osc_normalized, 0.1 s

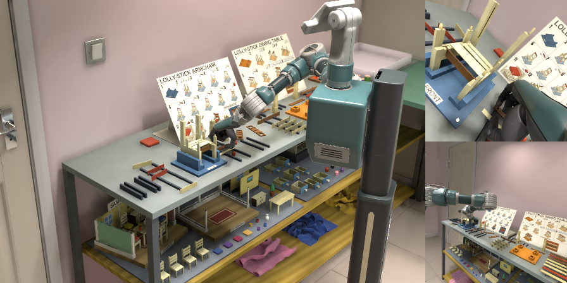R 494 -198 32, 5 -1 -100, 99 -11 5, 10, tips 18 29 107, 18 64 108, 7 43 74, -10 40 66, -22 39 59. Base. Camera -257 1703 1037, 35 -83 -43, -92 -39 1

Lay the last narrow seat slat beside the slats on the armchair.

[-0.005, 0.000, -0.015, 0.000, 0.000, 0.000, 0.79, 0.000, 0.000, 0.000, 0.000, 0.000, 0.000, 0.000, 0.000, 0.000, 0.000, 0.000, 0.000, 0.000, 0.000, 0.000, 0.000, 0.000, 0.000]
